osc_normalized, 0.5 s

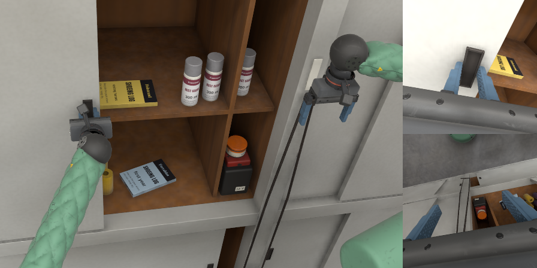R 500 4 740, 2 0 -100, -2 100 0, 110. L 759 601 591, 98 2 -21, 2 -100 0, 28. Camera -376 634 1548, 70 -24 -67, -23 -97 11

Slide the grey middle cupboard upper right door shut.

[-0.005, 0.012, 0.001, 0.000, 0.000, 0.001, -1.00, -0.008, -0.716, 0.000, 0.000, 0.000, 0.001, 0.68]
